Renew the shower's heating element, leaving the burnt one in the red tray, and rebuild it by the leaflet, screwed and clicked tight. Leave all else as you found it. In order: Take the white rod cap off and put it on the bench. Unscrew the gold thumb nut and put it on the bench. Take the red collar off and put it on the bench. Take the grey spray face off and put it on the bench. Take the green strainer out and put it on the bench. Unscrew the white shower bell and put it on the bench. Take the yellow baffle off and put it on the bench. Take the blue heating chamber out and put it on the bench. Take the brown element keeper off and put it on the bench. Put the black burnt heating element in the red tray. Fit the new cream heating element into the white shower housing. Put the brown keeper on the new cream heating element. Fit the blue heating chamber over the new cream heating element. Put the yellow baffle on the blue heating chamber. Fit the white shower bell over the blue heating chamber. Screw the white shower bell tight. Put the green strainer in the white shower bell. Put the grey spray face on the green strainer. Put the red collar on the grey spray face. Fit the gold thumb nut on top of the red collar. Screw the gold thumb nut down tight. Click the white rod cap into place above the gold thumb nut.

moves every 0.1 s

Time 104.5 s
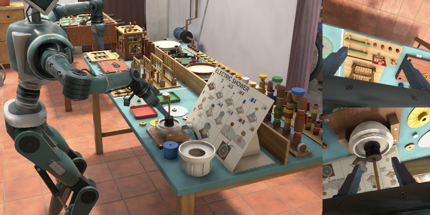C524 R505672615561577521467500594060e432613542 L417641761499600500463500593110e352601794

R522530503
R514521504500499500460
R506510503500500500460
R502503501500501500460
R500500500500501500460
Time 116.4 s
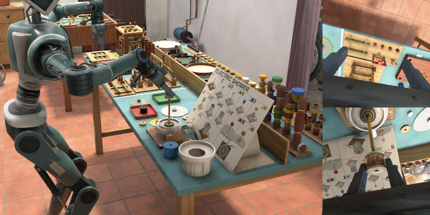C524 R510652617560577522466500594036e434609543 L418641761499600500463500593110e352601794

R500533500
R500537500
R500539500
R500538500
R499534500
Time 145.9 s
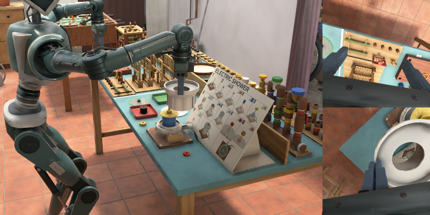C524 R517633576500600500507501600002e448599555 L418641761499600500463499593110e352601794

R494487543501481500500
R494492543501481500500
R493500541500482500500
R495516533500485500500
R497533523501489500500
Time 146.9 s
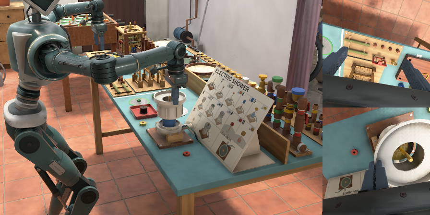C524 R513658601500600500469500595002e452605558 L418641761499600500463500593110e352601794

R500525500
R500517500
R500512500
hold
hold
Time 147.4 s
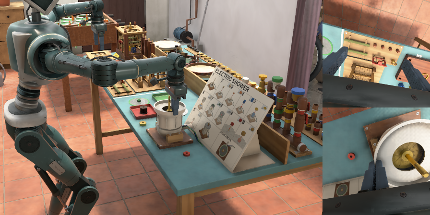C524 R513667601500600500469500595002e452607558 L418641761499600500463500593110e352601794

R500501500500500500500
hold
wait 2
R501502500
hold
hold
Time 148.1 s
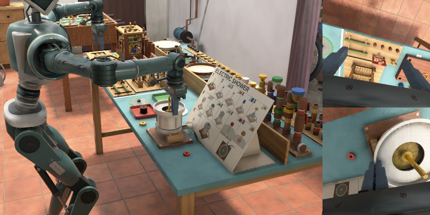C524 R513667601500600500468500595002e452607558 L417641761499600500463500593110e352601794

R494501499500513500500
R487501497500527500500
R481501499500537501500
R479501501501542501500
R478501505501544501500
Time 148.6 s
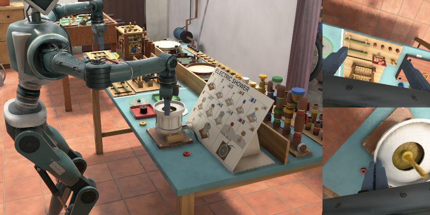C524 R505667600501600500523500597002e448608553 L417641761499600500463500593110e352601794

R478501509500545501500
R480501512500545501500
R482501515501545501500e498498499
R485501518501544500500e502495503
R488501521501544500500
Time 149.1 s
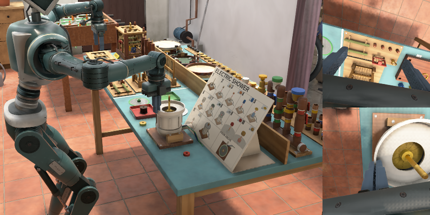C524 R495667608500600499586500550002e446607551 L417641761499600500463500593110e352601794

R492501522501545500500
R495502523501545500500
R499502524501545500500
R503502524501544500500
R507502523501544500500
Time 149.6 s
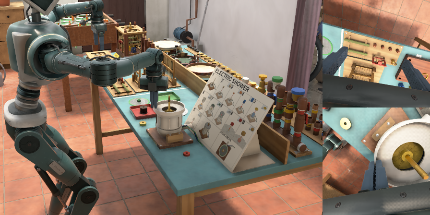C524 R493667620500600500596500472002e452607557 L417641761499600500463500593110e352601794

R510502522500545500500
R514502520500544500500e515496519
R516502517500544500500e514496519
R519501514500544500500e513497519
R521501511500544500500e511499517
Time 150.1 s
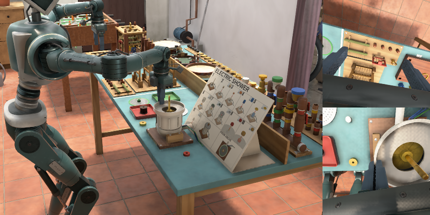C524 R501667630500600500545500411002e460605567 L418641761499600500463500593110e352601794

R523501508500544500500e511498518
R524501505500544500500
R525501500500544500500
R524501497500543500500
R521501495500538500500
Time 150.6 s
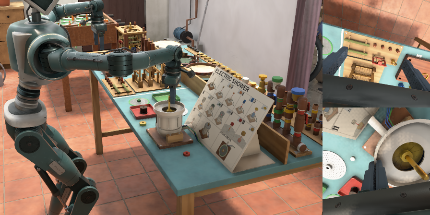C524 R514667631500600500467500406002e464605574 L418641761499600500463500593110e352601794

R516502494500530500515
R509501496500518500500
hold
hold
hold
hold
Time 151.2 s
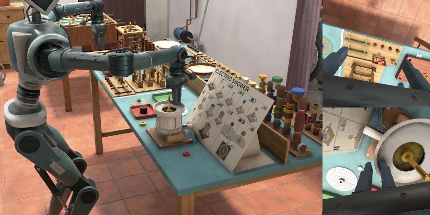C524 R517668629500600500447500415017e465605576 L418641761499600500463500593110e352601794

hold
R493499503500485500500
R485498506500470500500
R478499505500459500500e495497491
R474500502500453500500e494497489
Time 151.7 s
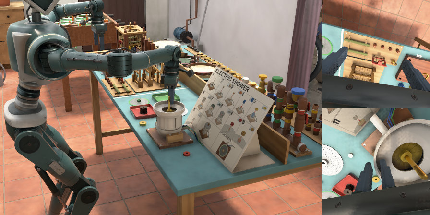C524 R510667631500600500492500400017e464605574 L418641761499600500463500593110e352601794

R473500498500451500500e492498486
R474500493500450500500
R476500489500450500500
R479500485500450500500
R482501480500450501500
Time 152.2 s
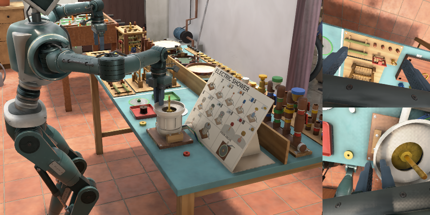C524 R497667626501600500575499434017e458605564 L418641761499600500463500593110e352601794

R485501477500450501500
R490500475500449500500
R495500474500450500500
R500500473500450500500e484500484
R504500474500450500500
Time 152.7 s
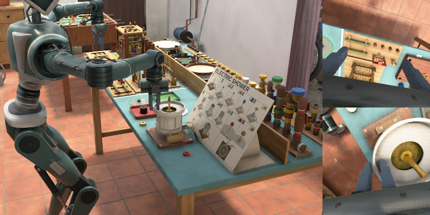C524 R493667612501600500598499521017e448607554 L418641761499600500463500593110e352601794

R509500476500449500500
R513500478500451500500
R516500482500456500500
R515500487500464500483
R509500493500478500500
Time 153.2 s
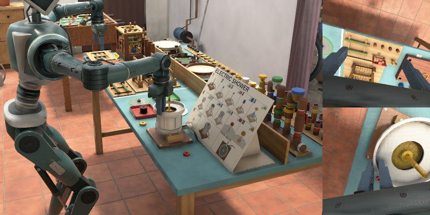C524 R500667602500600500555500583007e445608551 L418641761499600500463500593110e352601794

R503500498
hold
hold
hold
R501500500500503499500
R496500504500515499500
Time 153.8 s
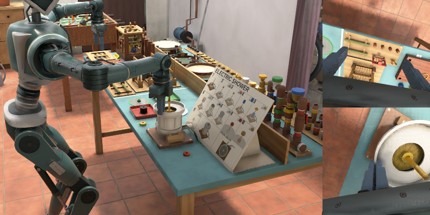C524 R499667603499600500554500584002e445608551 L418641761499600500463500593110e352601794

R491500509500528500500
R488500514499538500500
R487500519499546500500e503496503
R490500522500548499500e507495507
R494500523500548499500e511496511
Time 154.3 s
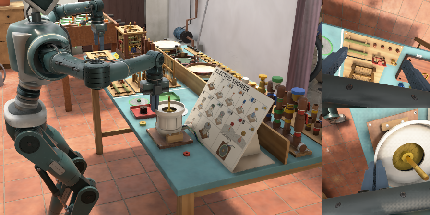C524 R493667612500600500597500526002e447607552 L417641761499600500463500593110e352601794

R498500524499548500500
R502500524499549500500
R507500524499548500500
R510500522499548500500
R514500520499548500500e515495519
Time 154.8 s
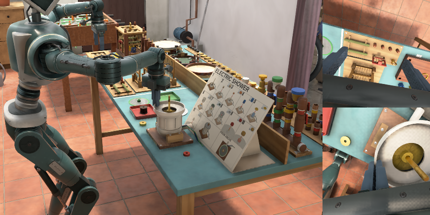C524 R496667625500600500583500444002e455606561 L418641761499600500463499593110e352601794

R517500517499547500500e514495519
R517500513499542500500e512498517
R516500509499536500500e510499515
R513500506500528501500e507499511
R511500503500522501500e504498507
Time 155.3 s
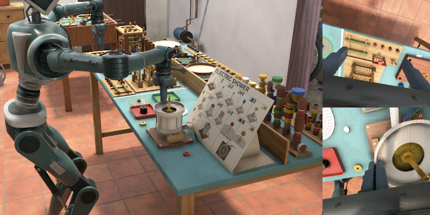C524 R503667631500600500534500406002e461605569 L418641761499600500463500593110e352601794

R510500502500520500500
R509500502499519500500
R507500501499513500500
hold
hold
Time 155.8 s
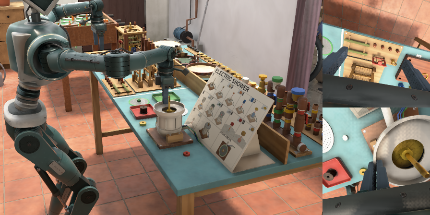C524 R504667631499600499518499402004e462605571 L417641761499600500463500593110e352601794

R501501500500500500500
hold
hold
hold
R500500500500500500500
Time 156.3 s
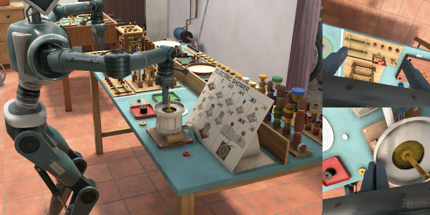C524 R505667631499600499521499402003e462605571 L418641761499600500463500593110e352601794

hold
hold
hold
R500500500500503500521
hold
hold
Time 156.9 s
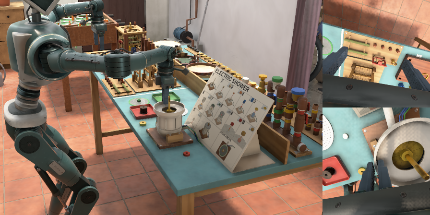C524 R505667631499600499522499402013e462605571 L418641761499600500463500593110e352601794

hold
hold
hold
R502489504500496500500
R502479509500490500510
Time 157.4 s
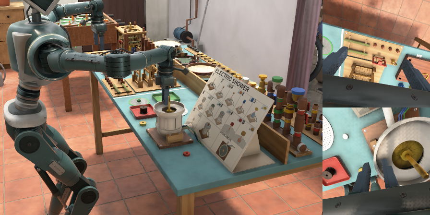C524 R505666632499600499523499403024e462604571 L418641761499600500463499593110e352601794

R496482521500476500500
R488494533500462500500
R483504540500453500500
R481509543500449500500
R481513543500448500500e511501530
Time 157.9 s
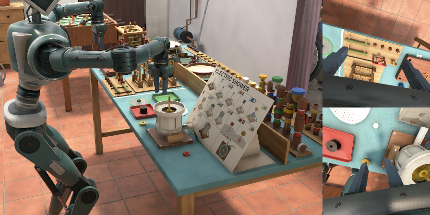C524 R499663649499600498580499440034e468604582 L418641761499600500463499593110e352601794

R481517543500447500500
R481519543501448500500
R481521544501448500500
R482520543501448500500
R481520544500448500500
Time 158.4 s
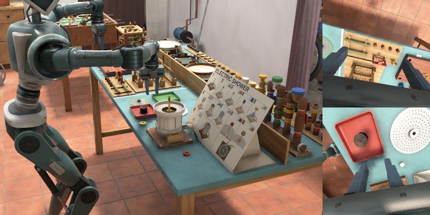C524 R489673673501600499594500533034e473608601 L418641761499600500463499593110e352601794

R482520543500448500500e502510541
R481521544501447500500e500508541
R482521543501448500500
R481520543501448500500
R481520543500448500500
